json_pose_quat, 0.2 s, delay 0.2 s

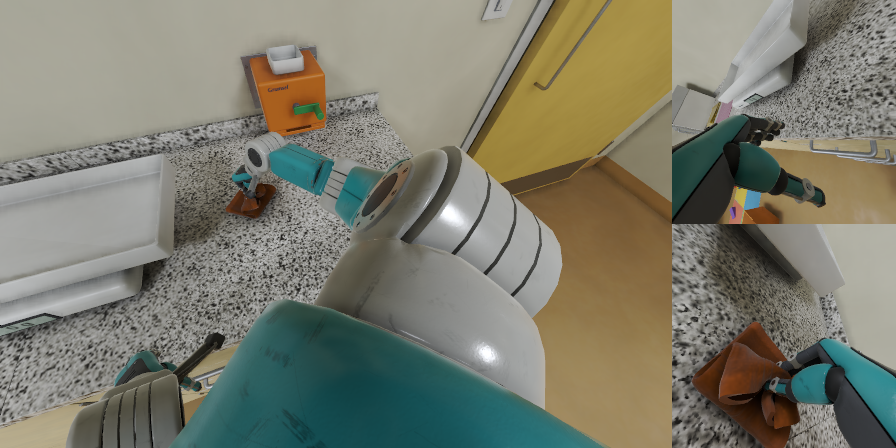R 407 -314 32, 1 0 -100, 99 10 1, 2, tips 9 23 84, 13 35 83, 2 34 84, -8 29 81, -18 30 72. L 255 19 100, 0 0 -100, -100 0 0, 63, tips 10 8 81, 14 -69 82, 3 -70 83, -8 -70 80, -19 -69 68. Camera 56 -65 476, 24 -49 -84, -90 -44 0
{"right": {"position": [0.407, -0.314, 0.032], "rotation": [0.004, 0.670, 0.742, 0.001], "gripper": 0.002, "thumb": [0.009, 0.023, 0.084], "index": [0.013, 0.035, 0.083], "middle": [0.002, 0.034, 0.084], "ring": [-0.008, 0.029, 0.081], "little": [-0.018, 0.030, 0.072]}, "left": {"position": [0.255, 0.019, 0.100], "rotation": [0.000, 0.707, -0.707, -0.002], "gripper": 0.063, "thumb": [0.010, 0.008, 0.081], "index": [0.014, -0.069, 0.082], "middle": [0.003, -0.070, 0.083], "ring": [-0.008, -0.070, 0.080], "little": [-0.019, -0.069, 0.068]}}

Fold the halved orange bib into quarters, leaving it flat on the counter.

{"right": {"position": [0.409, -0.314, 0.026], "rotation": [0.001, 0.677, 0.736, -0.005], "gripper": 0.000, "thumb": [0.013, 0.047, 0.072], "index": [0.013, 0.021, 0.077], "middle": [0.003, 0.026, 0.080], "ring": [-0.008, 0.029, 0.080]}, "left": {"position": [0.254, 0.019, 0.100], "rotation": [0.000, 0.707, -0.707, -0.001]}}
